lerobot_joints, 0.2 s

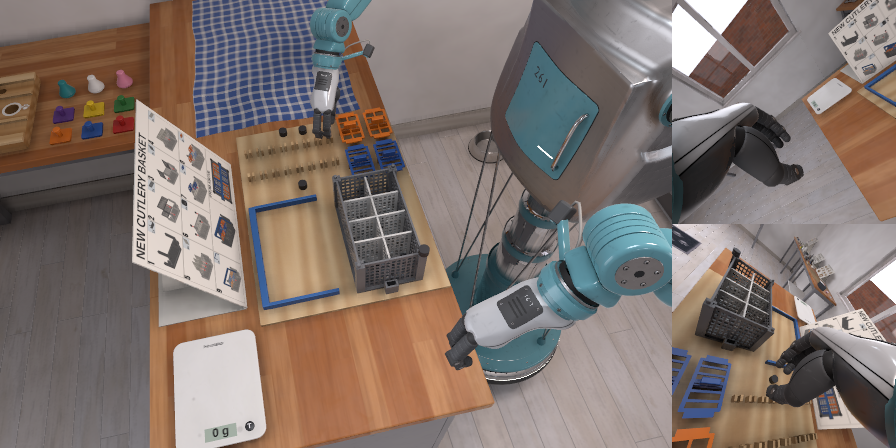R joints 72 62 -87 96 96 -42 -28, 473 -270 159, 0 0 -100, 59 81 0, 29, tips 15 25 125, 22 69 126, 4 69 125. L joints 87 73 -64 105 76 -80 30, 479 390 393, 0 0 -100, -100 1 0, 40, tips 15 -19 124, 21 -74 125, 4 -74 125. Torso joints 497. Base. Camera 706 564 1027, -15 -54 -83, -94 34 -5
{"right_j1.pos": 71.7, "right_j2.pos": 62.3, "right_j3.pos": -87.0, "right_j4.pos": 96.1, "right_j5.pos": 96.0, "right_j6.pos": -42.1, "right_j7.pos": -28.0, "right_grip.pos": 31, "right_thumb_x.pos": 15.1, "right_thumb_y.pos": 24.7, "right_thumb_z.pos": 124.5, "right_index_x.pos": 21.7, "right_index_y.pos": 69.0, "right_index_z.pos": 125.8, "right_middle_x.pos": 4.3, "right_middle_y.pos": 69.0, "right_middle_z.pos": 125.1, "left_j1.pos": 87.1, "left_j2.pos": 73.0, "left_j3.pos": -63.6, "left_j4.pos": 104.9, "left_j5.pos": 75.9, "left_j6.pos": -79.7, "left_j7.pos": 30.0, "left_grip.pos": 42, "left_thumb_x.pos": 14.8, "left_thumb_y.pos": -19.1, "left_thumb_z.pos": 124.2, "left_index_x.pos": 21.0, "left_index_y.pos": -73.9, "left_index_z.pos": 125.2, "left_middle_x.pos": 4.2, "left_middle_y.pos": -74.3, "left_middle_z.pos": 125.4, "t1.pos": 497.1, "forward.pos": 0.0, "left.pos": 0.0, "turn_left.pos": 0.0}

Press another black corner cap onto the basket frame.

{"right_j1.pos": 68.5, "right_j2.pos": 64.1, "right_j3.pos": -84.1, "right_j4.pos": 87.8, "right_j5.pos": 103.7, "right_j6.pos": -43.5, "right_j7.pos": -39.7, "right_grip.pos": 30, "right_thumb_x.pos": 15.0, "right_thumb_y.pos": 24.8, "right_thumb_z.pos": 124.5, "right_index_x.pos": 21.6, "right_index_y.pos": 69.1, "right_index_z.pos": 125.8, "right_middle_x.pos": 4.3, "right_middle_y.pos": 68.8, "right_middle_z.pos": 125.1, "left_j1.pos": 87.1, "left_j2.pos": 73.0, "left_j3.pos": -63.6, "left_j4.pos": 104.9, "left_j5.pos": 75.9, "left_j6.pos": -79.7, "left_j7.pos": 30.0, "left_grip.pos": 42, "left_thumb_x.pos": 14.6, "left_thumb_y.pos": -18.8, "left_thumb_z.pos": 124.0, "left_index_x.pos": 21.0, "left_index_y.pos": -74.1, "left_index_z.pos": 125.2, "left_middle_x.pos": 4.3, "left_middle_y.pos": -74.5, "left_middle_z.pos": 124.9, "t1.pos": 497.1, "forward.pos": 0.0, "left.pos": 0.0, "turn_left.pos": 0.0}
